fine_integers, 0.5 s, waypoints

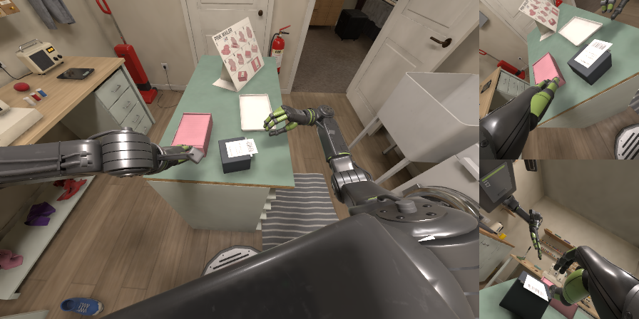R 468 -273 991, 7 85 -52, 5 52 85, 30, tips 15 24 124, 24 69 126, 6 70 125, -10 41 66, -21 39 59. L 376 55 992, -12 3 -99, -95 29 12, 30, tips 55 -104 74, 27 -144 97, 4 -154 101, -18 -145 97, -40 -123 85. Base. Head -19 54. Camera 92 -25 1405, 56 -19 -81, -32 -95 0
46829,-27316,99084,1174,27051,15215,3005,1460,2447,12400,2352,6944,12560,602,6960,12494,-979,4051,6587,-2130,3903,5944,37571,5545,99174,18237,-24584,-1443,3002,5532,-10365,7423,2711,-14360,9677,442,-15374,10143,-1775,-14504,9746,-4021,-12320,8480,0,0,0,-3305,9376

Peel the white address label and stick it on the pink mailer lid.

46762,-24402,92800,1163,27056,15209,3042,1473,2421,12404,2402,6968,12495,600,6979,12500,-985,4052,6521,-2137,3922,5892,37578,5551,99169,18230,-24575,-1421,3028,5477,-10387,7430,2772,-14332,9695,451,-15387,10134,-1758,-14488,9765,-4029,-12320,8477,11,21,2,-3300,9375
